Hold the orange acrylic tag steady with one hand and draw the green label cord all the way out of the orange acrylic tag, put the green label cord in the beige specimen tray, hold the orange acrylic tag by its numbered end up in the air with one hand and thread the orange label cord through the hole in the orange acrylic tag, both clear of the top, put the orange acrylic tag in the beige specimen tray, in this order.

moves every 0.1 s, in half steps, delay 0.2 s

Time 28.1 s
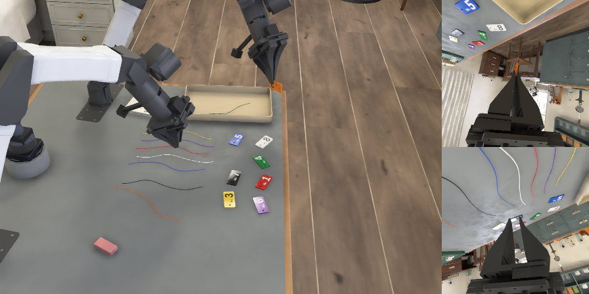C540 R474680466551586502534478591015 L535665518542565436586495551002

R456494415494540521500
R458504419496540522500
R459520422496540522500
R462544428496538522500
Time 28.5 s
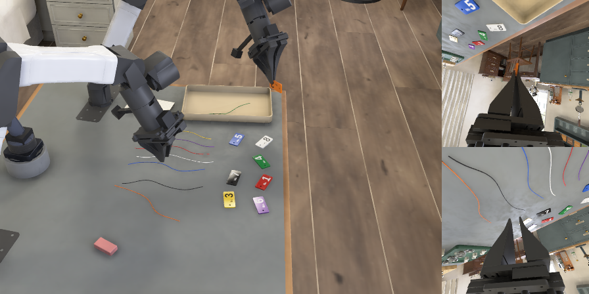C540 R467680452538592488557487581015 L535665518542565436586495551002

R469562437496536522500
R474560451497530518500
R482552466498524514500
R487542479
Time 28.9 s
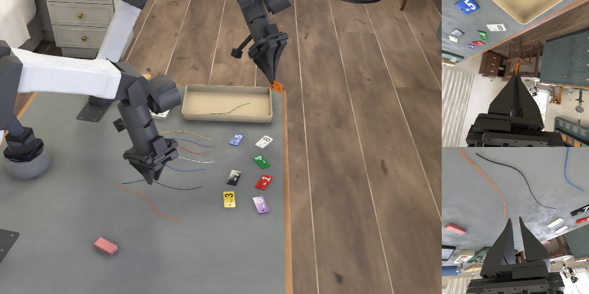C540 R462689441524595479574496568015 L535665518542565436586495551002

hold
hold
hold
R496520497499510506500
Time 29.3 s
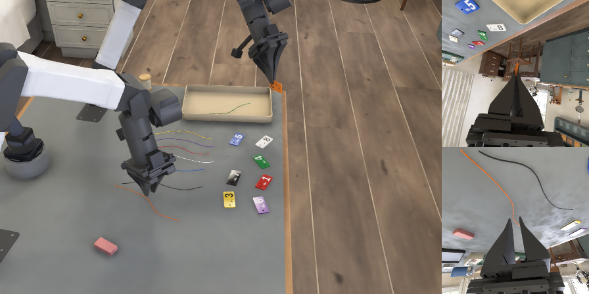C540 R461692439521595478577498564015 L535665518542565436586495551002

R496524497499518506500
R497524495499522506500
R498520498499522506500
R498520498501516504500
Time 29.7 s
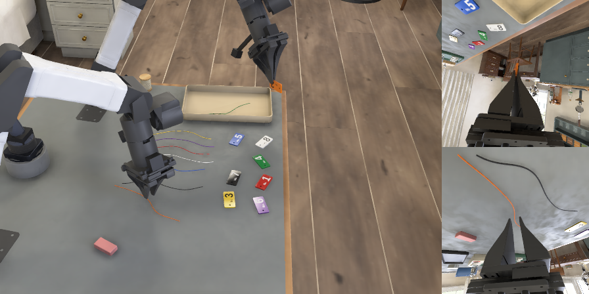C540 R461695439517595476581500558015 L535665518542565436586495551002

R500522500
R500524498500506502500
R496528497
R493526495
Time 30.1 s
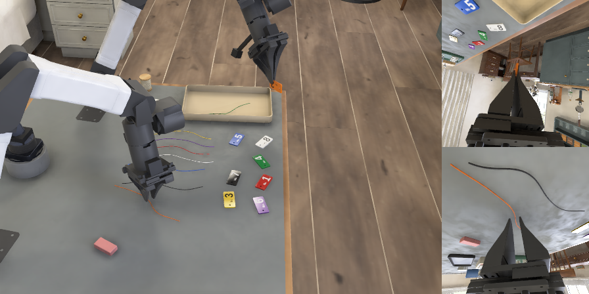C540 R461697439515596475585500553015 L535665518542565436586495551002

R495522495
R495520495
R495520495
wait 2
R495520495500502502485
hold
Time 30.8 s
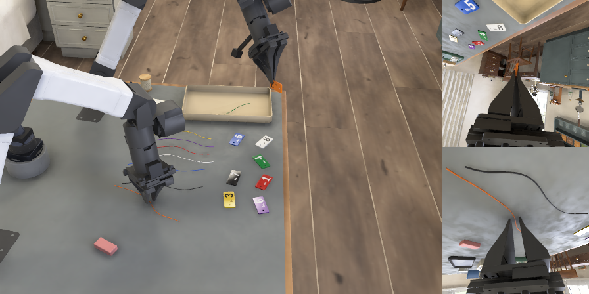C540 R461698439515596475585500553015 L535665518542565436586495551002

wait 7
R496510497498500502500
R498500500498498500500
R502486500498494498500
R504470501497488495500
R506450503495480493500
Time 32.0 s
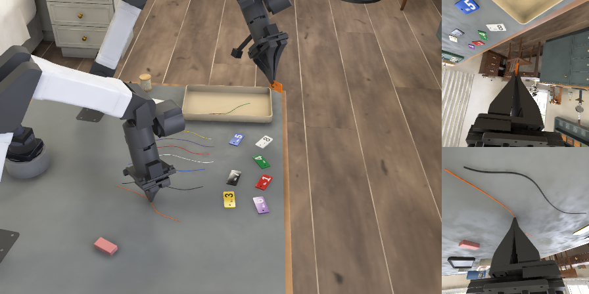C540 R461698439516596476585500553000 L535665518542565436586495551002

R509430506496472489500
R509416508497466485500
R507410505495462485500
R504410503490460486500
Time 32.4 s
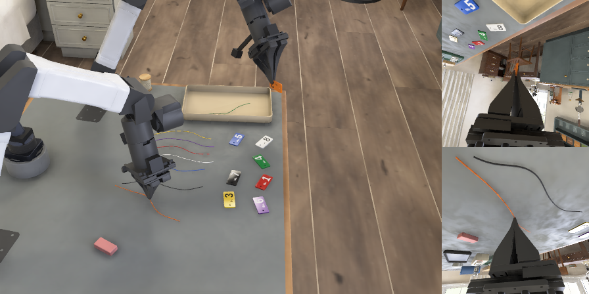C540 R461692439520595475578500563000 L535665518542565436586495551002

R504412501490458486500
R504418501490456486500
R504424501490456486500 L504502499
R502432502488456486500 L492500488495500503500
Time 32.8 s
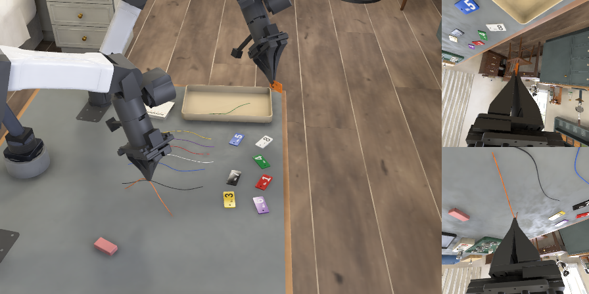C540 R461679440533592476561499579000 L535665518542565436586495551002

R502442502488456486500 L472500477488498508500
R500450502491456484500 L438504458481496515500
R501454504491456484500 L407502441476496520500
R497458504491456484500 L391496426469496523500
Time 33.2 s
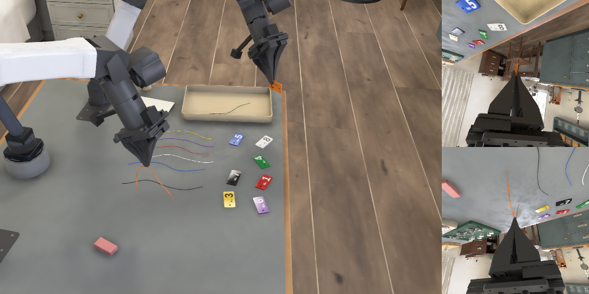C540 R461669440544588480539502592000 L532666516541564435585500552002

R496462501488456486500 L390494421468494523500
R494462501490456488500 L390496423467494525500
R494460501490456488500 L387500427467494527500
R495458505490456486500 L385500427466494529500
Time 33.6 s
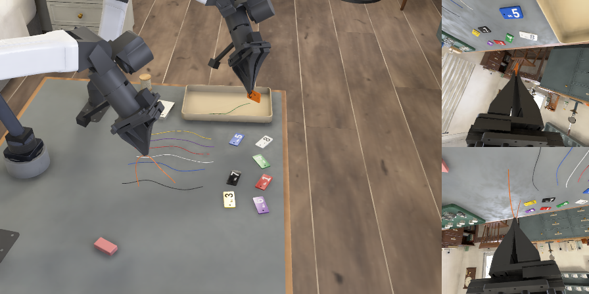C540 R461663440555583488514504599000 L515667504534558426582521554002

R495458507490456486500 L385502425466494529500
R495460507490456486500 L385500425466494529500
R495462505492456488500 L385500427466494529500
R495464505492456488500 L385502429466492529500
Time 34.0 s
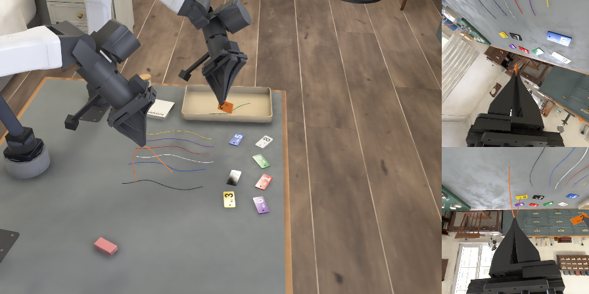C540 R461656441562578498490511599000 L496667492529548417574544551002

R495464507492456488500 L385504429466492529500
R495466505492460488500 L385506427466492529500
R497468506492466488500 L395506426469492527500
R497476506494474491500 L422504415474494520500
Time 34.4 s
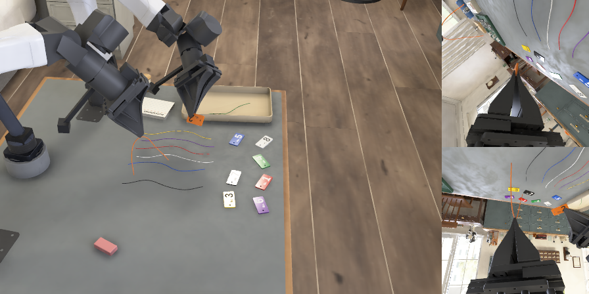C540 R460650442566575510466518593000 L477668479526536410561566544002

R497482504497480493500 L452504406481496515500
R498488500499488496500 L481500413
R498490500 L494508430495500505500
R500494502500496498500 L500508455
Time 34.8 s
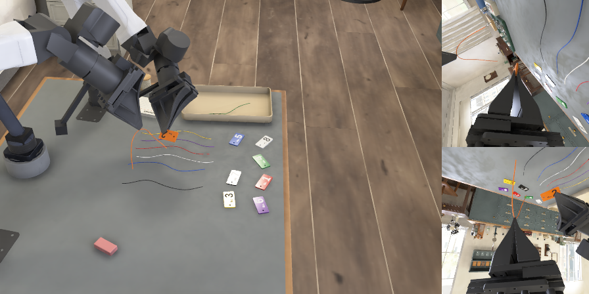C540 R460647442567572516455523586000 L466668464526525407552578535002

L503498474498500500500
L504492487
hold
hold
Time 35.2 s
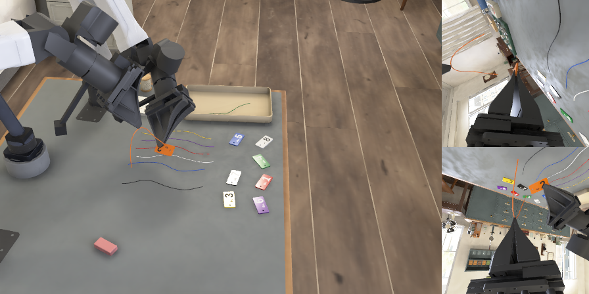C540 R460646442567572517454524585000 L465670458525526407550579535002

hold
hold
hold
hold
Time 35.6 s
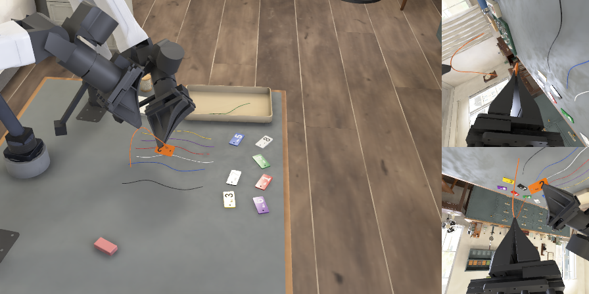C540 R460646442567572517454524585000 L465670458525526407550579535002

hold
hold
hold
hold
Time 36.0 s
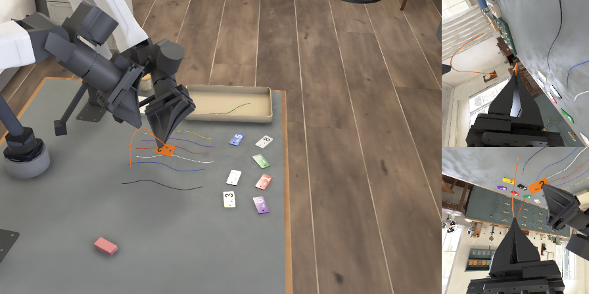C540 R460646442567572517454524585000 L465670458525526407550579535002

hold
hold
hold
hold
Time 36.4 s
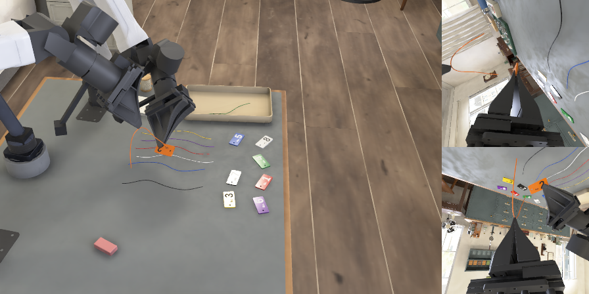C540 R460646442567572517454524585000 L465670458525526407550579535002

hold
hold
hold
hold
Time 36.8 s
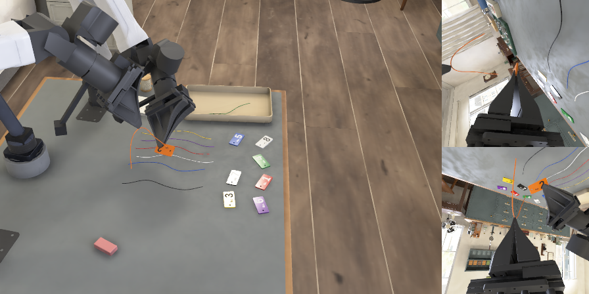C540 R460646442567572517454524585000 L465670458525526407550579535002

L507482485500498500500
L508474479504494503500
L502468478502496502500
L495464483498500500500
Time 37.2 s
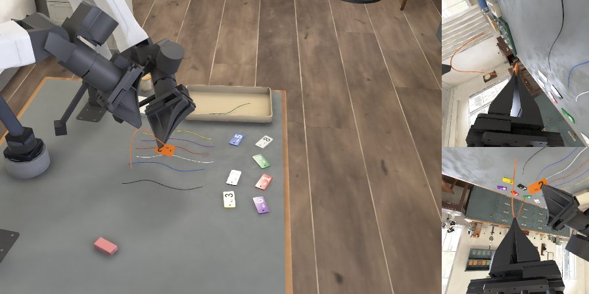C540 R460646442567572517454524585000 L466669457526527407549579537002

L493460484493504495500
L495460485491506492500
L496468489
hold
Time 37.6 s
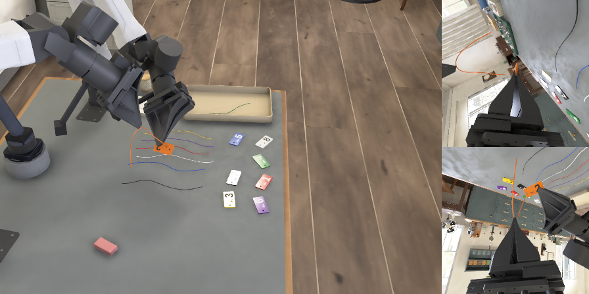C540 R460646442567572517454524585000 L465665454525526407550579536002

L499478494494502497500
L499480494
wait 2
L497482493494504497500
L497486493
L495488493496506497500
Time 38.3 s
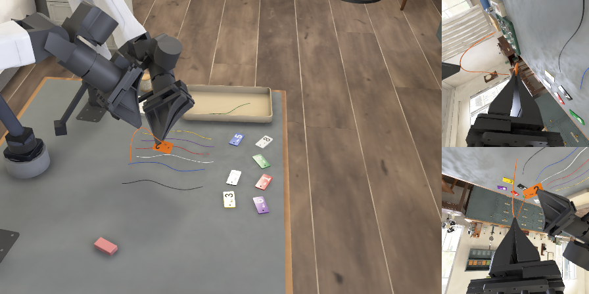C540 R460646442567572517454524585000 L465664454525525406550579535002

L497490495
L497492495
hold
hold
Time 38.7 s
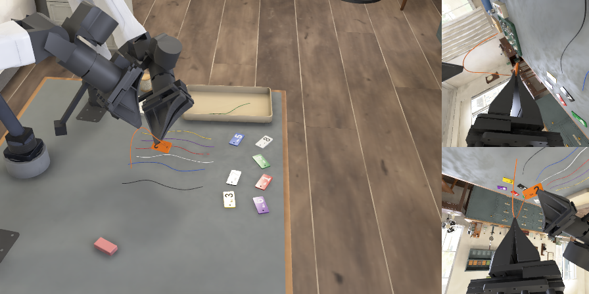C540 R460646442567572517454524585000 L464664454523524406551579533002

L499490496496504497500
hold
L495488495494506497500
L495486493495506495500
L495484493495506495500
L497486495495506495500
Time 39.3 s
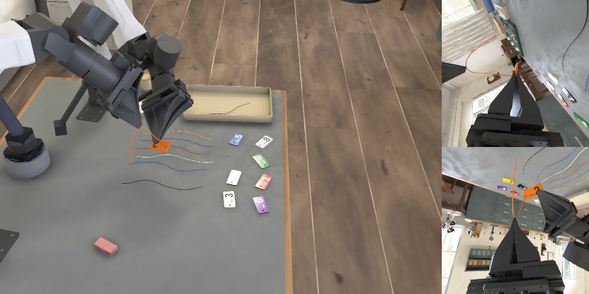C540 R460646442567572517454524585000 L463663454521522405553579531002

hold
L497488493
hold
hold
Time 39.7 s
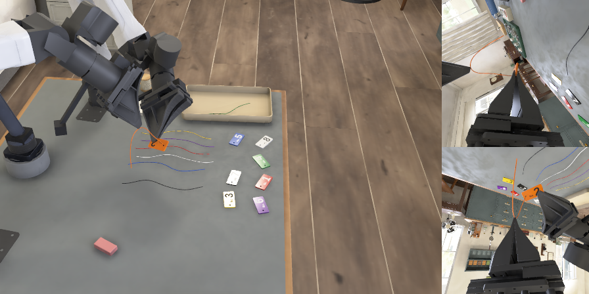C540 R460646442567572517454524585000 L462662453520521404554579529002

L499480492
R500496500 L496470489501502494500
R506506503506496503500 L496466489510502492500
R509516506509494506500 L497468491517502487500
R515528509512494510500 L499472494521502483500
R519538509512492512500 L499476494522502482500
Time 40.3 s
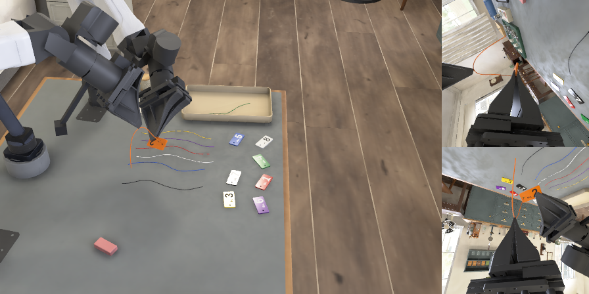C540 R461647442566572520452521585000 L462659452519526405556576532002

R518542511514492513500 L499482496521502483500
R516544511514492513500 L501488496521500487500
R514540511516492513500 L500488498514500490500
R516536511516492513500
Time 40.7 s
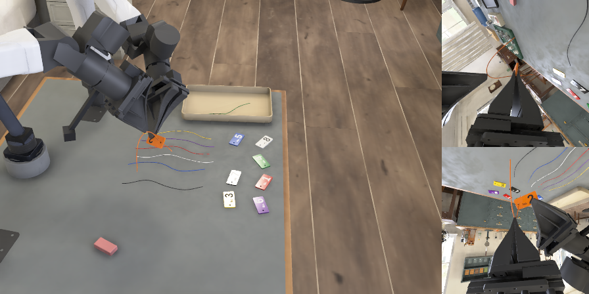C540 R463652444560574529448510585000 L462658452521537410561567542002

R515532509514492511500
R513530506512492510500
R508524503
hold
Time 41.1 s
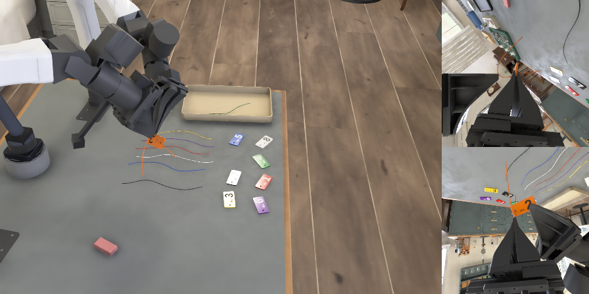C540 R465656446554575538444498583000 L462658452522540411562565544002

hold
hold
hold
hold
